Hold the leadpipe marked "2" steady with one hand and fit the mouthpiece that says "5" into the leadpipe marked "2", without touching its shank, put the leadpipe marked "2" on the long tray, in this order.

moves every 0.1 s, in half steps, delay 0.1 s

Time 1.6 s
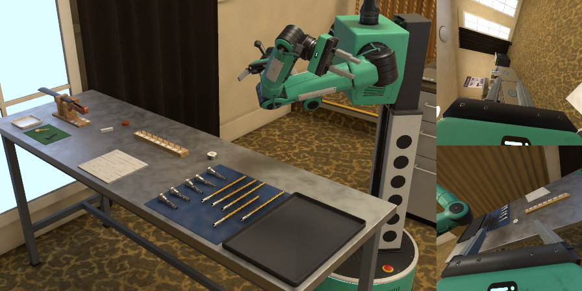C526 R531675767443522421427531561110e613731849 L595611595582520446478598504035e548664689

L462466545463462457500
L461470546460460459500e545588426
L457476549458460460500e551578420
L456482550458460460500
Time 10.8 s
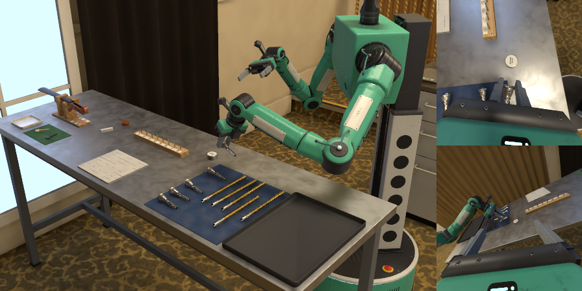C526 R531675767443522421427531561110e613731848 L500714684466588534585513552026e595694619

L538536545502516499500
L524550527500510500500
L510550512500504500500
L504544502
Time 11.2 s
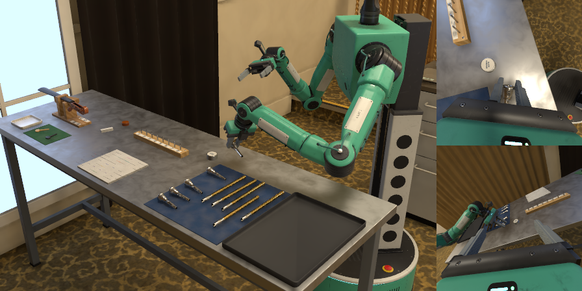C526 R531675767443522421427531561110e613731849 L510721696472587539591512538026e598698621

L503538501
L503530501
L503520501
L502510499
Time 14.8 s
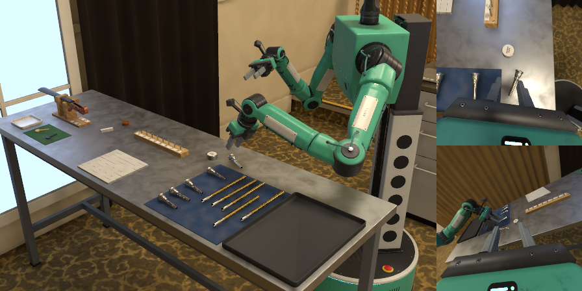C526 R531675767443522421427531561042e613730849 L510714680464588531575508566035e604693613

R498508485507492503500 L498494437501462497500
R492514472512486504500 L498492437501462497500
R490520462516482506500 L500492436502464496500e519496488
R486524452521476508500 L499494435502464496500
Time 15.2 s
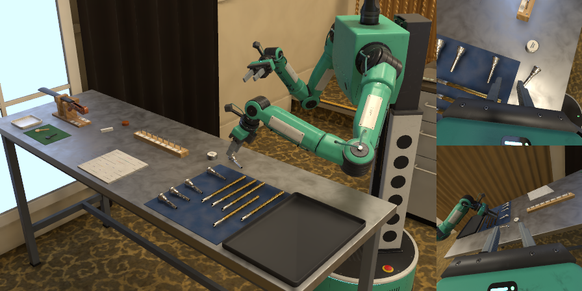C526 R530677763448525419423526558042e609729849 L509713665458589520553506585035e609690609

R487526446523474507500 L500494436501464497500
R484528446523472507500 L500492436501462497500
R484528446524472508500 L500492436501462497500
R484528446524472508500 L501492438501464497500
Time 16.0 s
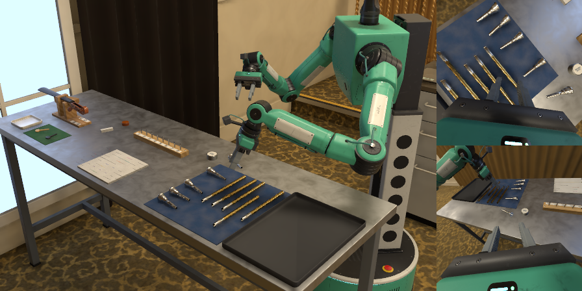C526 R522690739478551417404501527042e582717843 L508710636457590499499501600035e615686604

R484528449524474508500e447466451 L501492438501464497500
R485526450524472508500e447462451 L503492438500464496500
R483526451524472508500e446458449 L502490437500462496500
R482528452523474507500e451458446 L502492440501462497500
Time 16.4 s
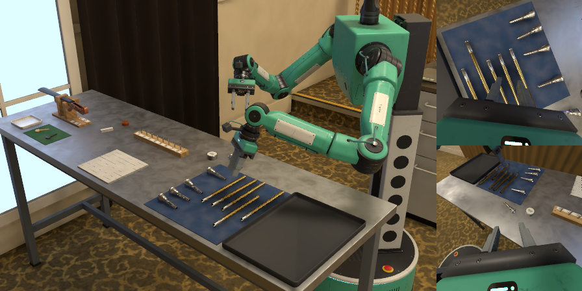C526 R518696727491565425400492505042e570709833 L508709622462592489471500596035e615684603

R482528450524474508500e452456440 L503492438501462497500
R482530450524472508500e457456437 L503492438501464497500
R483532447524472508500 L502492437501464497500
R484538446523474507500 L501504438502464496500
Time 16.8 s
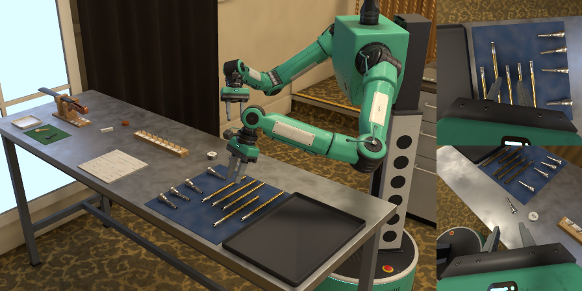C526 R514702717501576435402488485042e560700820 L508708610468593481448499586035e614683603

R486548445521476508500 L496520438501466497500
R490552452516484506500 L492536450499476498500
R499550461508492505500 L491548470499488498500
R504544473 L492546484
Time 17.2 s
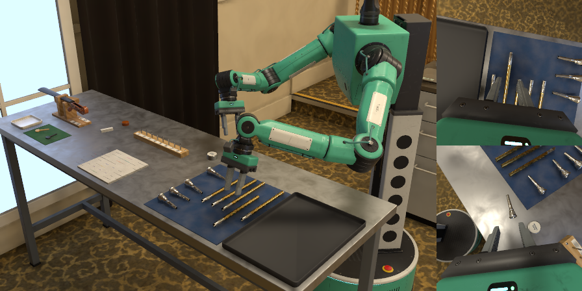C526 R510714703508587451408488463042e555692805 L507713594476594475427500569035e611683604

R504534483 L495534492
R504518491500500500500 L496518498
hold
L501498502
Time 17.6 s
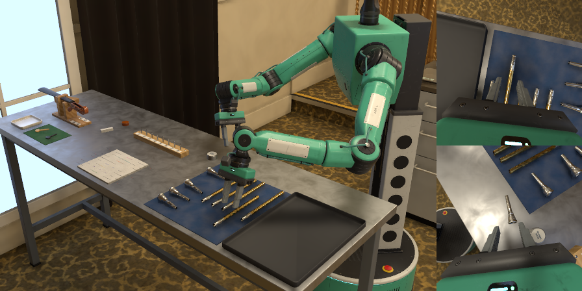C526 R510722699509587452408488462042e556693801 L505721592477594474426500567035e610685606

hold
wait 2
R504498502
R505496504
hold
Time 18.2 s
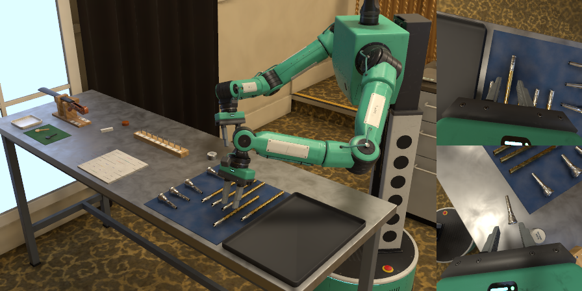C526 R510722699508587452408488462042e556693801 L505721592477594474426500567035e610685606

hold
R496508498500496500500 L494506499500500500487
R491518494500492500500 L490518495
R491526489500492500500 L488526493
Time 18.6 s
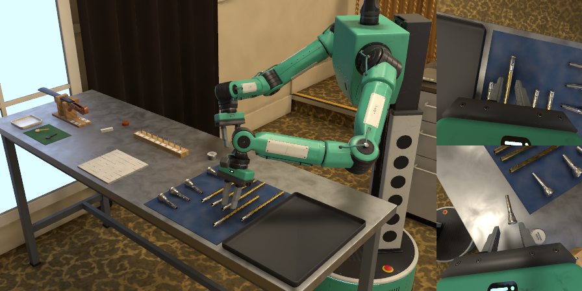C526 R510722699509587452409488461042e556693801 L504722591477594474426500567027e609686606

R496526486498492501500 L490526495500502500500e486516516
R501524487 L492522495
R504522491 L497520495
R505518492 L498518497
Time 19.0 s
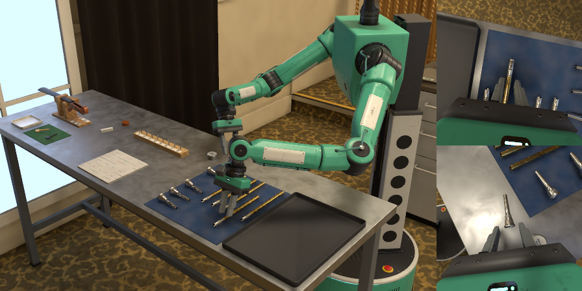C526 R509728696512587452411488456042e557693797 L502728590477594475427500568022e607688608

R504512495e505504482 L496514498
R502508496e506504484 L497510499
R503506498 L500506500
hold
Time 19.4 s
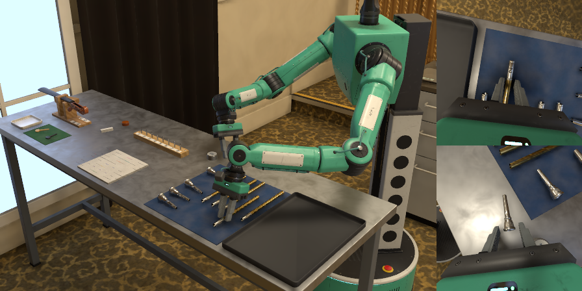C526 R509732694511587452411488456042e558694794 L500732588477594475427500568022e606689610

R503500501
hold
hold
R501500502
R501502502
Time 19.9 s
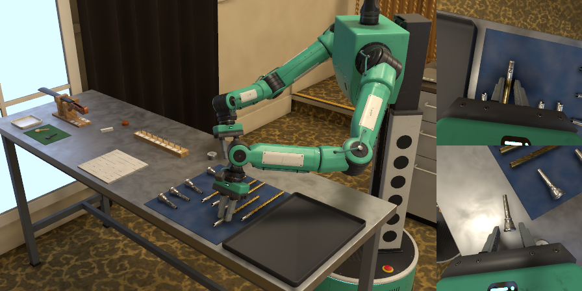C526 R509733693511587452411488456042e558694794 L500732588477594475427500568022e606689610

R503502501
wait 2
R503502501500500500460 L503500501500500500478
R503500501500500500460
R503500501500500500460
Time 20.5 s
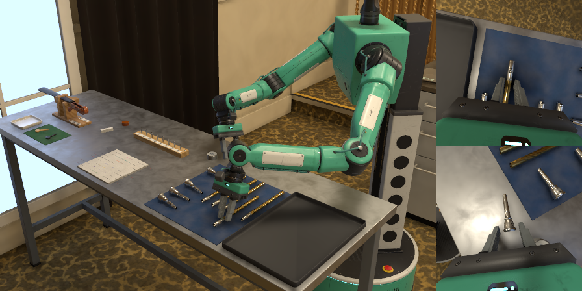C526 R509733693511587452411488456042e558694794 L500732589477594475427500568013e606689610

hold
hold
R501500502500500500468
hold
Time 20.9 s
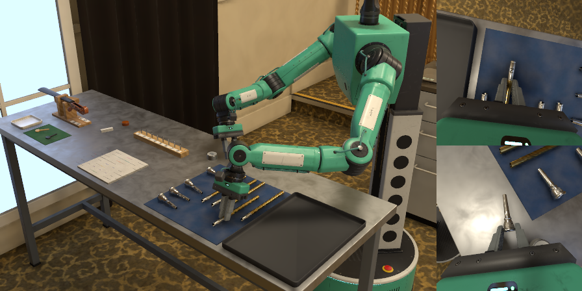C526 R509733693512587453411488456026e558694794 L500732589476594475427500568012e606689610

hold
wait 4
R501496502 L503490501
R502490503 L503472501
R504482502 L502448506498504501500
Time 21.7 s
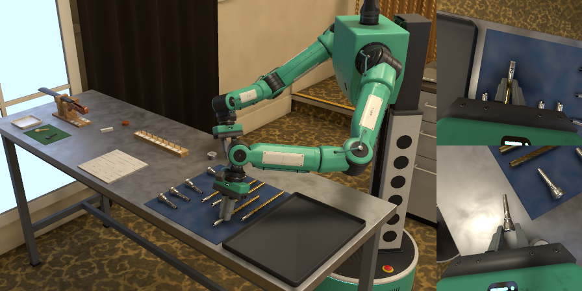C526 R509733693512587453411488456026e558694794 L501731588477594475427500568012e606689609

R504474502 L502432518498510501500
R504470502 L503434531498518501500
R501466502 L505456544496528500500
R499466503 L504476554496536500500
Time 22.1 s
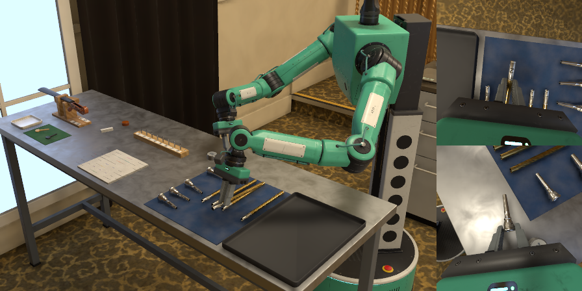C526 R509728693512587453411488456026e557693794 L501719593473593476434501575012e607685607

R499466506 L505484556496538500500
R498468511498500501500 L505486556496538500500
R494468516 L505488556496536500500
R489474519497502502500 L506490558496536500500e506506501
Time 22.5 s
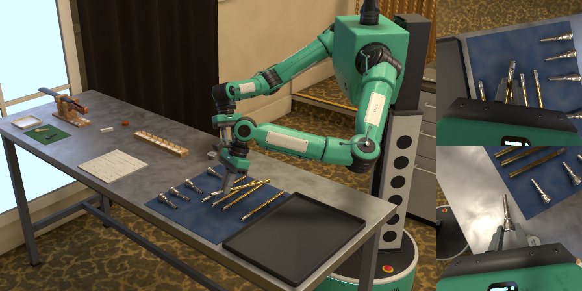C526 R508721695511587452411487456026e556690795 L501716605467592480458504591012e610684605

R488478522 L505490556497536502500
R489482524496500500500 L505490556497536502500
R486484526496500500500 L507488555496538500500
R486488526497502502500 L507488555496536500500
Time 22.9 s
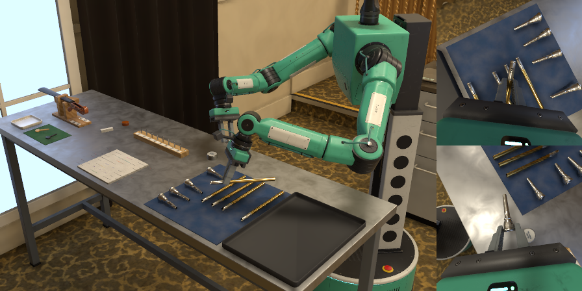C526 R505717699510586450411485457026e554689799 L502714617461591487485508599012e612684604

R486486526497502502500 L505488556496536500500
R486488526497502502500e499502510 L506490558496536500500
R486488526 L506488558496536500500
R486488526497502502500 L506488558496538500500
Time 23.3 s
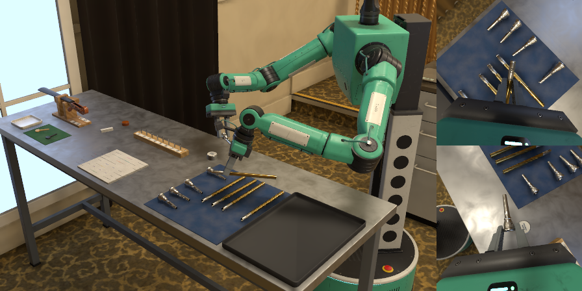C526 R501715705508585448411483459026e554689804 L503712629458591494512512599012e612684604

R484486527 L506488558496538500500
R484488527496500500500 L507490560497536502500
R486486526496500500500 L508488557497536502500
R486486526497502502500 L508490557496536500500
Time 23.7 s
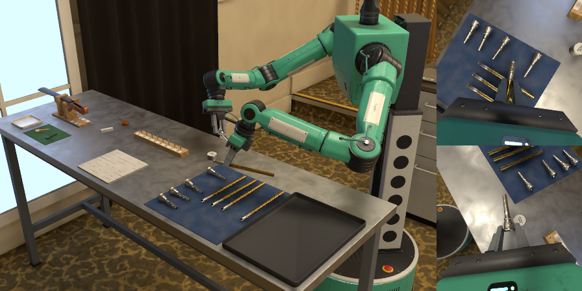C526 R498713709507584446410482460026e553689807 L503711640457590502536515592012e611683604

R486486526497502502500 L508490557496536500500
R486488526497502502500 L508488557496536500500
R484488527497502502500 L508488557494538502500
R484486527497500502500 L508490557494538502500
